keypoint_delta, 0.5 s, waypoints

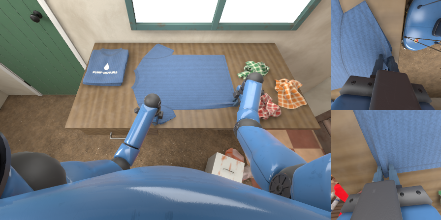R 446 790 479, 0 100 1, -2 -1 100, 20. L -58 790 351, 0 100 1, -20 1 -98, 19. Base. Camera 1605, 0 88 47, 100 0 0

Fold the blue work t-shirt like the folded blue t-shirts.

R500503501500500510500501487 L500502501502500509498501488 B500500500
